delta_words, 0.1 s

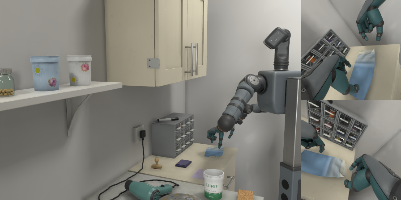R 486 534 1939, -18 97 -14, -83 -7 55, 20, tips 15 22 125, 15 71 125, 6 43 74, -10 40 66, -22 39 60. L 392 548 1809, -7 99 16, 39 17 -90, 40, tips 15 -9 124, 15 -84 125, 7 -43 75, -10 -40 66, -21 -39 60. Camera 621, 0 15 99, 100 1 0

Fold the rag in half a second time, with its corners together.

R right 3 up 6 tipnear 2 cw 2 tipright 1t500500499i500500500m500500500r500500500l500500499 L up 1 away 14 tipnear 2 cw 9t500500500i500500500m500500500r500500500l500500500
